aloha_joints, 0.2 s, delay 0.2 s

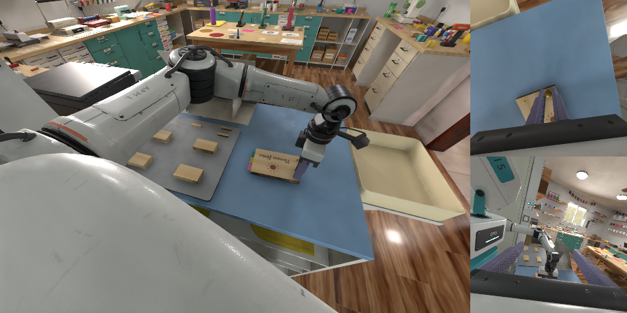R joints 56 52 -6 89 -41 90 -48, 425 -227 450, 2 100 -7, 99 0 16, 128. L joints 92 12 -101 77 -86 80 -19, 504 31 35, 0 0 -100, -99 -11 0, 17. Torso joints 371. Base. Head 34 50. Camera 134 43 476, 54 36 -76, 55 -83 0
[1.605, 0.216, -1.758, 1.342, -1.495, 1.405, -0.340, 0.13, 0.976, 0.907, -0.104, 1.553, -0.716, 1.564, -0.843, 1.00, 0.371, 0.000, 0.000, 0.000, 0.587, 0.868]

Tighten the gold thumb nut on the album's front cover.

[1.588, 0.221, -1.733, 1.346, -1.520, 1.420, -1.297, 0.07, 0.976, 0.907, -0.105, 1.553, -0.716, 1.564, -0.843, 1.00, 0.371, 0.000, 0.000, 0.000, 0.587, 0.867]
